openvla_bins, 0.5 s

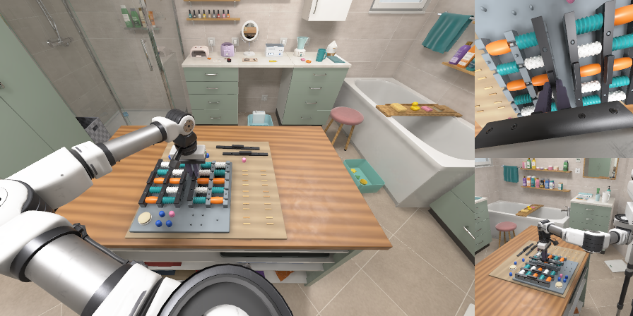R -164 57 657, 0 72 70, -100 0 0, 11. Base. Camera 589, 0 -71 -70

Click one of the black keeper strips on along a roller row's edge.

127 132 132 130 128 128 0 128 128 128
